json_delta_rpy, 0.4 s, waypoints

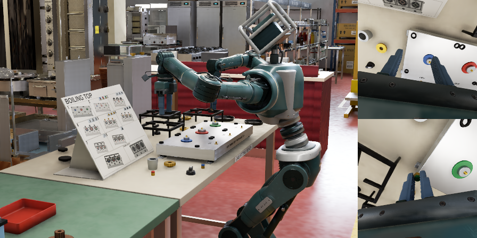R 371 -170 948, 1 -1 -100, -70 72 -1, 13. L 384 362 1012, 0 0 -100, 0 -100 0, 60. Base. Camera -498 2233 1362, 40 -90 -18, -92 -40 0

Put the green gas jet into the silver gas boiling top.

{"right": {"position": {"x": -42.2, "y": 91.1, "z": -10.4}, "rotation": {"roll": 0.3, "pitch": 0.1, "yaw": 28.0}, "grip": 0.09}, "left": {"position": {"x": 0.1, "y": 0.2, "z": 0.0}}}
